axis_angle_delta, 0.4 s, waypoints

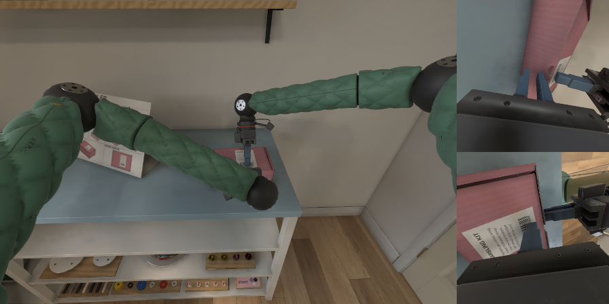R 743 -95 88, -46 -1 -89, -89 -3 46, 0. L 686 -96 48, 82 3 -57, 57 2 82, 16. Base. Head -2 35. Camera 152 -4 561, 81 -3 -58, -3 -100 0

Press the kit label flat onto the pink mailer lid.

right position: 0.0 -0.1 4.1; rotation: 0.18 0.98 0.01 0.7
left position: -1.2 0.2 1.1; rotation: 0.21 0.98 0.02 0.4; gripper: 1.6
base: 0.0 0.0 0.0
